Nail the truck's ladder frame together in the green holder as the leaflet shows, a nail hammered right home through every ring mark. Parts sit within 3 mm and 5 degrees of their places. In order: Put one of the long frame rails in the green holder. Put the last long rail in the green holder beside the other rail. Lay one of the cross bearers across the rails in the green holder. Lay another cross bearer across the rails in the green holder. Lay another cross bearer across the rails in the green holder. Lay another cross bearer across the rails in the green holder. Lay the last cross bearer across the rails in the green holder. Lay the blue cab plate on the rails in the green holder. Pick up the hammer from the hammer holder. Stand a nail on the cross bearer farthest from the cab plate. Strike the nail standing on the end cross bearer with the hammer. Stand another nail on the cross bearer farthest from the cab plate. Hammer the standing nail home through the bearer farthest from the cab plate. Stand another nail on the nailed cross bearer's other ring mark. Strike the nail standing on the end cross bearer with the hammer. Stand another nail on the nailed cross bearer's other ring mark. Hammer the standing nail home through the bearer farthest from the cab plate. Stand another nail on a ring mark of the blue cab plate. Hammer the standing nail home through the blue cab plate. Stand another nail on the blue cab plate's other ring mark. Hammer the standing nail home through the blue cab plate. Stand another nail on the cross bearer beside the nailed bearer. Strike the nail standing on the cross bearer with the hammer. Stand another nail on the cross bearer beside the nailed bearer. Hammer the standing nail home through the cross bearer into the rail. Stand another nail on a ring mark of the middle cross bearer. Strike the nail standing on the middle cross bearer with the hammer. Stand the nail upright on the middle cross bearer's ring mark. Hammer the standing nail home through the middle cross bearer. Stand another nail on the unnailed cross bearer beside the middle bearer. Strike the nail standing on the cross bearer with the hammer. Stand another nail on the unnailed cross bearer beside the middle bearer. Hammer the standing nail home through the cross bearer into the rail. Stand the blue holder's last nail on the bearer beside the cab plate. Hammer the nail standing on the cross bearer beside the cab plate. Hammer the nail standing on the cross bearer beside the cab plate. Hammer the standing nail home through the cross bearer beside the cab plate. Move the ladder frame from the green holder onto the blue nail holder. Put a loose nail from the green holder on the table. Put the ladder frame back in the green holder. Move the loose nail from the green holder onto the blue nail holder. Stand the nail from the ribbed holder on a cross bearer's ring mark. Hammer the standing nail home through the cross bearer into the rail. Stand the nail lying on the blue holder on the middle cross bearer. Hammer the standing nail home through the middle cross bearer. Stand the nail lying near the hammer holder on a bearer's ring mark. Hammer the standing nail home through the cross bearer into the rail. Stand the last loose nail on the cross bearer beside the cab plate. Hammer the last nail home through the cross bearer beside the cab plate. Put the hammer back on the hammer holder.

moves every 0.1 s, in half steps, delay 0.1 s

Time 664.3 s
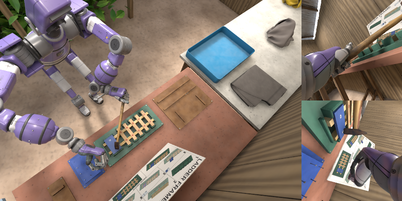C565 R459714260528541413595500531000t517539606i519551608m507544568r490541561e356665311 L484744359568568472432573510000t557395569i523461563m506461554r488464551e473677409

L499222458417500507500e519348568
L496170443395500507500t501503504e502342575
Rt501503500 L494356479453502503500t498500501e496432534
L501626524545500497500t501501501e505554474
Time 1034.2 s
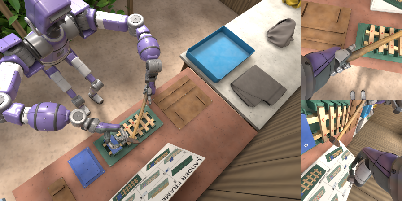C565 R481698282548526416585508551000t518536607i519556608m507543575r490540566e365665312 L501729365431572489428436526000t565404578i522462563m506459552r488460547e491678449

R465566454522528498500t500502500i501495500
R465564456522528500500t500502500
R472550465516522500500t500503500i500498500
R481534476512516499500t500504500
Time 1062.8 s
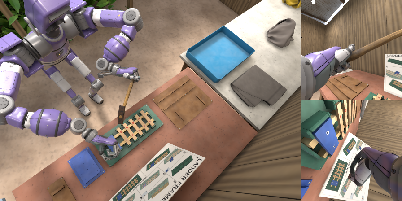C565 R472714271528541413595500531000t517540606i520551608m507544568r490541561e366667311 L500713363563558449429570492000t563403578i522463562m505459552r488459547e489670441

L505782547600502487500e482610426
L496558514520500498500e496522483
L494326479446498512500e512426552
Re500502500 L497198453406498514500e510384572
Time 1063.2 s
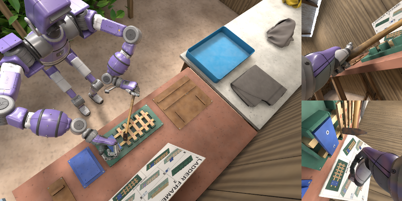C565 R472714271528541413595500531000t517539606i520551608m507544568r490541561e366667311 L500729366564564458430572502000t563402577i522463563m505459552r488459548e489676438

Re502494502 L495200451402500511500t499501503e499406550
L496436496480500502500e500482514
L504690533567500491500t501502502e503554472
L509820549612502486500t502503503e493602431
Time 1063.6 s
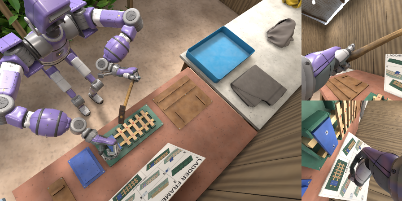C565 R472714271528541413595500531000t517539606i520551608m507544568r490541561e366667312 L500712363563558448429570491000t563403578i522463562m505459552r488459547e489670441

L505792549602502487500e482610424
L496556514518500498500e499524490
L494328481447498510500e514426554
Re502500500 L499200454408498514500e509384567
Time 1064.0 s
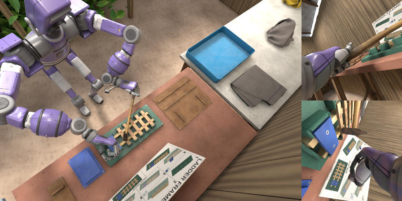C565 R472714271528541413595500531000t517539606i520551608m507544568r490541561e366667312 L500729366564564458430572502000t563402577i522463563m505459552r488459548e489676438

L493200451402500511500t499501502e497402548
L497430494478500502500e499478512
L504694533567500491500t501502501e503558470
L508824551612500486500e497608435
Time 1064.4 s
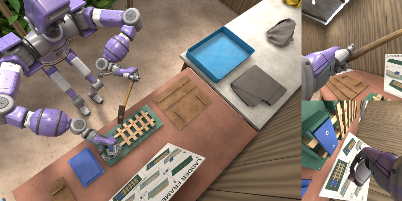C565 R472714271528541413595500531000t517539606i520551608m507544568r490541561e366667312 L500712363563558448429570491000t562402578i522463561m505459552r488459548e489670441

L505792549602502487500t502502502e482612424
L497548512516500498500e497518488
L494326481447498510500e514426554
Re500502500 L499196454408498514500e510382570
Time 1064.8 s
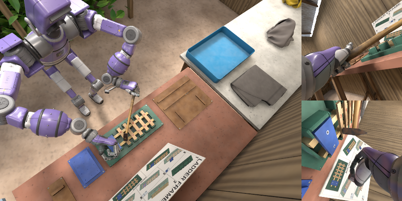C565 R472714271528541413595500531000t517539606i520551608m507544568r490541561e366667312 L500728366564564457430572502000t563402578i522463563m505459552r488459548e489676438

L495206451404500512500t499501502e499404550
L496442496482500502500e502480516
L504686533565502491500t501502501e500554468
L508826551612502486500e493610431
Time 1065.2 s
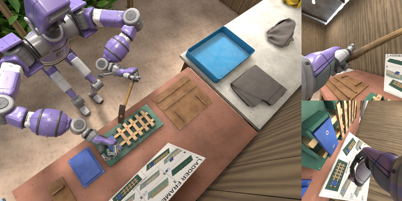C565 R472714271528541413595500531000t517539606i520551608m507544568r490541561e366667311 L500712363563558448429570491000t563402578i522463562m505459552r488459547e489670441

Rt501502499 L505790549602502487500e480614421
L497548512516500498500e497520488
L494324481447498510500e512426552
Re500500500 L497198453408498514500e509384567
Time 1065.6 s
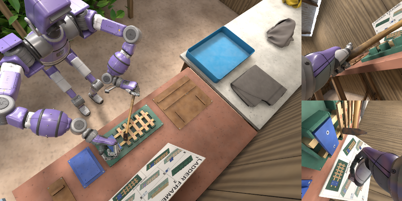C565 R472714271528541413595500531000t517539606i520551608m507544568r490541561e366667311 L500729366564564458430572503000t563402577i522463563m505459552r488459548e489676438

L495198451402500511500t500501502e497400550
L496442496482500502500e499482510
L504692533567500491500t501501502e503558470
L509820549610500486500e494606429
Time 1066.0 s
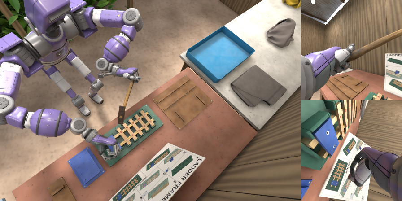C565 R472714271529541413595500531000t517539606i520551608m507544568r490541561e366667311 L500712363563558448429570491000t563403578i522463561m505459552r488459548e489670441

L505792549602502487500e480612421
L497550512518502498500e497522490
L496352485455500509500e514436552
L498332480455500507500e509426545
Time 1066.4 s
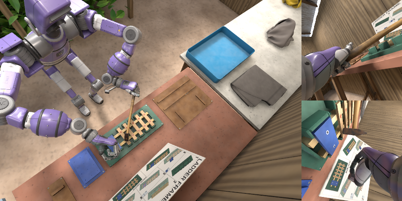C565 R472714271528541413595500531000t517539606i520551608m507544568r490541561e366667311 L500730367564565459431572504000t563402577i522463563m505459552r488459547e489677438

L497416490480500502500t499501502
Lt500502502
L502496498t501502501
hold
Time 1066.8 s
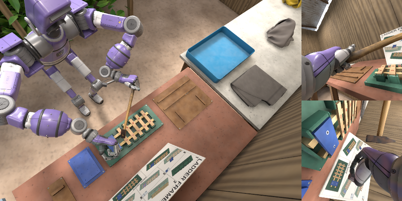C565 R472714271528541413595500531000t517539606i520551608m507544568r490541561e366667311 L500720365564562454430572499000t562403579i522463562m505459552r488459547e489672440

hold
R495498506505508494500t500501499i500500499 L507496513499502510500t502501501e508504533
R493498511507518491500t500498500i500504500m499499503r500500502 L513494526502504520500e517504568
R490498519509524487500t500494500i499509500m499499505r500499505e502504500 L522492539503506528500
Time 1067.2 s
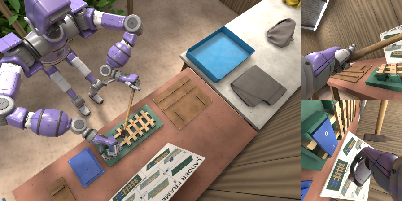C565 R471714272524543413597496525000t517539606i520552608m507544569r490541561e366668311 L501720367559567455426567501000t564404579i522463562m505459552r488459547e490672446

R488498521512526485500t500494501i499509501m500500505e506504501 L523490545504506535500
R486494521514530485500i498506500 L525488547504508537500
R486498521514530485500m500500502r500500501 L523492547506508539500
R487498523512530483500 L525492547506508539500
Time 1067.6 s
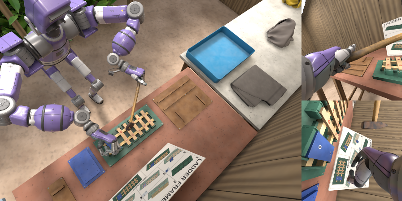C565 R468714276511549414599484504004t517533607i518561608m507544574r490540566e367669311 L506719377538582458412546509000t565404579i522463562m505459552r488459547e491668467

R486496521512532483500 L527490547506508537500
R486494521514532483500 L527490547504508537500
R485494523514530483500 L527490547504508539500e479516578
R484496520514532485500e521498506 L527492545506508539500e481518564
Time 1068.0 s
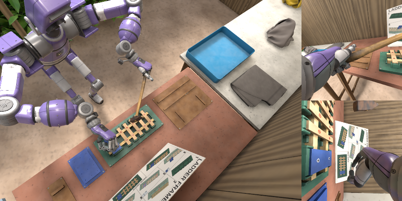C565 R464713281499557418594472479004t517533607i518561608m506543574r490540566e370671312 L510718387512592462403519517000t564404579i522463562m505459552r488459547e487668485

R486496521514532485500e523494507 L527492545506508537500e482512550
R486492521512532483500e523496507 L527490545504506537500e485514541
R484496520512530483500 L525494547504506537500e489518531
R486496519514530485500 L527496547506508537500
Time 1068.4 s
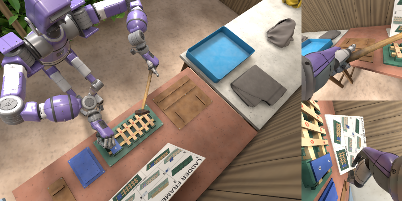C565 R460712286488566426582465456004t517533607i518561608m506543574r490540566e375670313 L515717398485594469403492522000t564403579i522462562m505459552r488459547e484671493

R486496519514532485500 L527496545506508537500
R484496520514532483500 L525494543504508537500
R484496520514532483500 L525494545504508537500
R484494518514530485500 L525494545506508537500
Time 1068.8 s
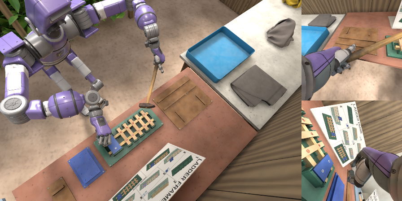C565 R457712290480576437564462434004t517533607i518561608m506543574r490540566e379672314 L520716408458588476410464526000t564403579i522462563m505459552r488459547e484671494

R484494518512530485500e515500506 L525498543506508535500
R484496518512530485500e513498506 L526498541504506533500
R484496518514532483500e513500506 L522496539504506533500
R484496518514532483500 L517496532503506526500
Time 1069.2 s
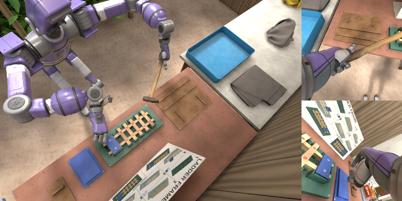C565 R453711295477584450543463418004t517533607i518561608m506543574r490540566e382672315 L524715417437576484423441527000t564403579i522462563m505459552r488459547e486671488

R482496518514532483500e510494505 L512500523502504518500
R482496518514530485500e509478507 L507498511499502508500
R482494520514530485500e507468507
R482496520514530485500e505468509 Le500502502
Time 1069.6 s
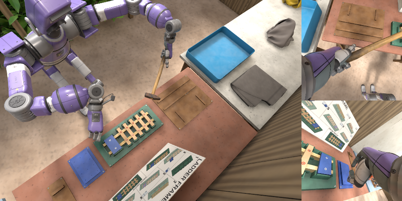C565 R449710300478591464519468407004t517533607i518561608m506543574r490540566e383669317 L526715421430570487429435527000t564403579i522462563m505459552r488459547e487671485

R482496518514530483500e501466508 L500498500494500501500
R480496518514532483500e501468508
R480494518514532483500e497466508 L500498500
R480496518514530485500e493466507
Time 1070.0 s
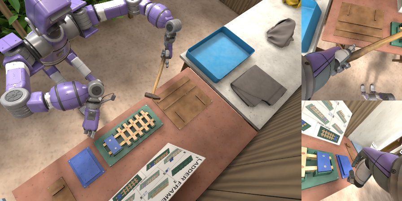C565 R445710304483596479492477403004t517533607i518561608m506543574r490540566e383661318 L526715421430570487430434527000t564403579i522462563m505459552r488459547e487670485

R482496518514530485500e491468507
R482496520514530483500e491474505
R482496520514530483500e487474505
R482498516513526487500e488480503 L500498500494500499500
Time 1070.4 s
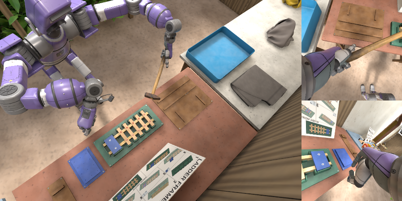C565 R441709309492599491469489406004t517533607i518561608m506543574r490540566e381655319 L526715421430570487430434527000t564403579i522462563m505459552r488459547e487670485

R484496514511524487500e486490498
R487496513509522489500e488496497
R489498511509518491500
R493500505
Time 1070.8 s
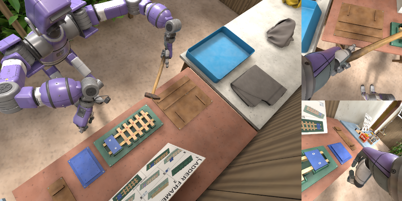C565 R439709312499600500453499412004t517533607i518561608m506543574r490540566e378654319 L526715420430570486429435528000t564403579i522462563m505459552r488459547e487670485

hold
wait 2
B501501499
B503504498
B506509496
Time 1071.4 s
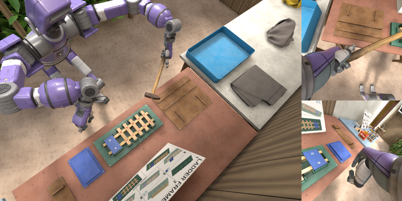C565 R438709312500600501453500412004t517533607i518561608m506543574r490540566e378654319 L526715420430570486429435528000t564403579i522462563m505459552r488459547e488670485

B510514493
B514519491
B517523489
B519527487
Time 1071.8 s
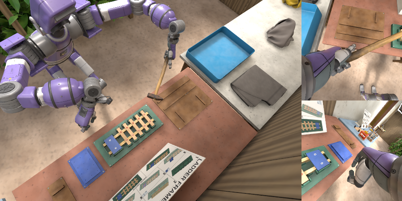C565 R444709312500600501451500413004t517533607i518561608m506543574r490540566e384654321 L533715419430570488430435529000t564403579i522462563m505459552r488459547e498670484

B522530485
B524532484
R502500500 B526534483
B527536482
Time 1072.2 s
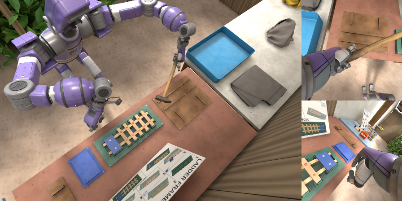C565 R454709312500600501447500415004t517533607i518561608m506543574r490540566e395654323 L548715415429570491431435532000t564403579i522462563m505459552r488459547e517670482

B527536482
B527537482
B527537481
B526536482
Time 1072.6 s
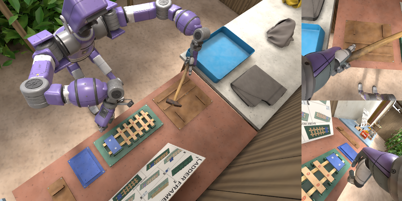C565 R466709312500600501442500418004t517533607i518561608m506543574r490540566e408654326 L566715409429570495433435536000t564403579i522462563m505459552r488459547e538670477

B526534483
B524531485
B521529486
B518526487
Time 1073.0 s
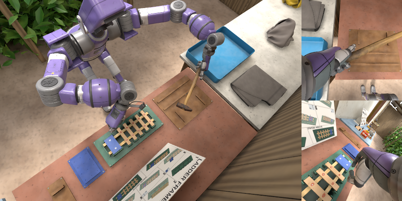C565 R477709311500600501438500421004t517533607i518561608m506543574r490540566e420654328 L582715403429570499435435539000t564403579i522462563m505459552r488459547e557670473

B516522489
B513517492
B509513494
B506509495
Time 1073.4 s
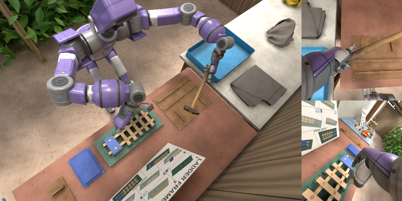C565 R484709310500600501436500423004t517533607i518561608m506543574r490540566e426654329 L592715399429570501436435541000t564403579i522462563m505459552r488459547e567670470

hold
hold
hold
hold
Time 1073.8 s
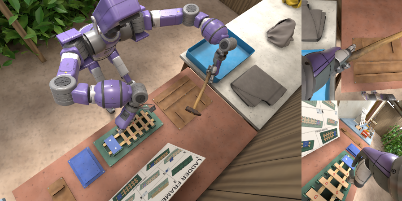C565 R485709310500600501435500424004t517533607i518561608m506543574r490540566e427654329 L593715398429570501437435542000t564403579i522462563m505459552r488459547e569670469

hold
hold
Rt500498503i500502503m500500503
Rt501487513i497516515m499504520
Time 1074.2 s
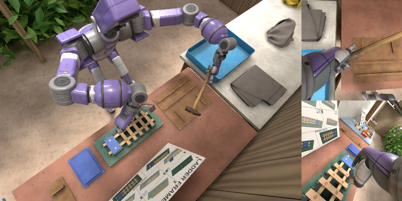C565 R485709310500600501435500424004t517533607i518561608m506543575r490540566e427654329 L593715398429570501437435542000t564403579i522462563m505459552r488459547e569670469

Rt501469517i501532518m498524541
Rt499463513i506539511m499547545
Rt499469504i506524502m500552529
Rt497483499i505512498m502541510
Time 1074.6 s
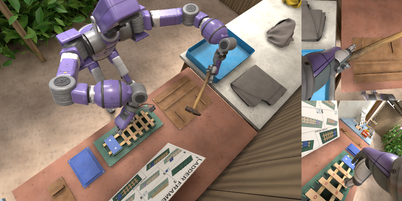C565 R485709310500600501435500424072t517499625i520599626m504575622r490540566e427654329 L593715398429570501437435542000t564403579i522462563m505459552r488459547e569670469

Ri502505499m502522501
Rt499497499
hold
R502506500500502500500t500503501i500494501m500496500
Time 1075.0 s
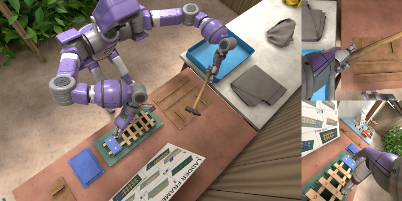C565 R485709310500600501435500424096t515488623i523605625m506606626r490540566e427654329 L593715398429570501437435542000t564403579i522462563m505459552r488459547e569670469

R508520503500510500500t500509502i500489501m500490500e518498504
R514536504500518500500t500515501i500489500m500489500e531496507
R518544504500520500500t500513501m500489500
R516546504500518500500t500509500i501493499m500489500
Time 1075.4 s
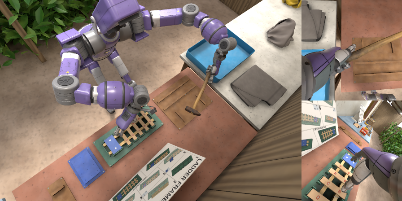C565 R487714310500600500429500430079t516500625i523592626m506596626r490540566e433655330 L593715398429570501437435542000t564403579i522462563m505459552r488459547e569671469

R510542501498512500500t499510500i501489500m500489500
R504532500498506500500t500510500i500488500m500488500
R500516500t500509500i500488500m500488500
R500504500t500508500i500488500m500488500
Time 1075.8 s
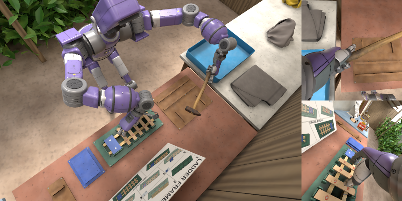C565 R489722311500600500423500436054t515511625i524580626m506582626r490540566e436659329 L593715398429570501437435542000t564403579i522462563m505459552r488459547e569671469

Rt500508500i500489500m500488500
Rt500509500i500494500m500494500
Rt500500499m500498499
Rt501511498i499493499m500493498r500500499
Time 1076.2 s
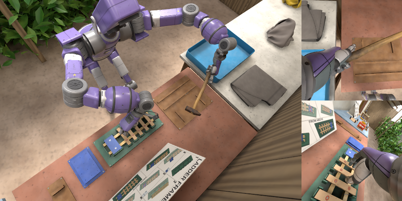C565 R489722310500600500423500436033t515521625i524569626m506570626r490540566e436659329 L593715398429570501437435542000t564403579i522462563m505459552r488459547e569671469

Rt500504500i500499500m500498500r500500501
Rt500508499i500496499m500497499r500501500
Rt499500501i500503501m500502501r500500501
Ri500502500
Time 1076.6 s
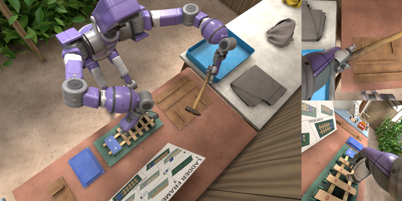C565 R489722311500600500424500436023t515527624i524565625m506566625r490540566e436659329 L593715398429570501437435542000t564403579i522462563m505459552r488459547e569671469

R498500500
Rt500499500
hold
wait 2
R498514500
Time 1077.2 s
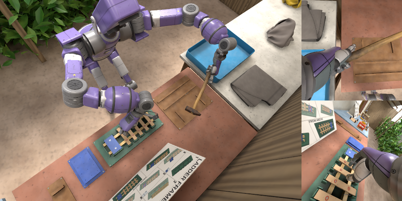C565 R489722310500600500424500436027t515526625i524568625m506568625r490540566e436659329 L593715398429570501437435542000t564403579i522462563m505459552r488459547e569671469

R498528500502500500500
R498534500
R498528500
R498522500
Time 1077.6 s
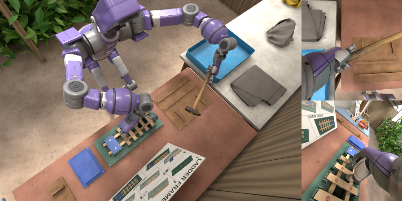C565 R488728310499600501424500436027t515525625i524568625m506568625r490540566e436662328 L593715398429570501437435542000t564403579i522462563m505459552r488459547e569671469

R498518500
R500512500
hold
Rm500504501
